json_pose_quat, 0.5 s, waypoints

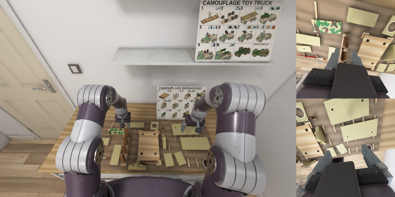R 421 -259 220, 0 0 -100, 0 -100 0, 94. L 477 169 169, 0 0 -100, 1 -100 0, 40. Base. Camera 26 1 861, 73 1 -69, 2 -100 0
{"right": {"position": [0.421, -0.259, 0.220], "rotation": [0.000, 1.000, 0.000, 0.001], "gripper": 0.094}, "left": {"position": [0.477, 0.169, 0.169], "rotation": [0.001, -1.000, -0.004, 0.000], "gripper": 0.040}, "base": [0.000, 0.000, 0.000]}

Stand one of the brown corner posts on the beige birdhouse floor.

{"right": {"rotation": [0.000, 1.000, 0.000, 0.002]}, "left": {"position": [0.478, 0.169, 0.122], "rotation": [0.001, -1.000, -0.008, -0.001]}}
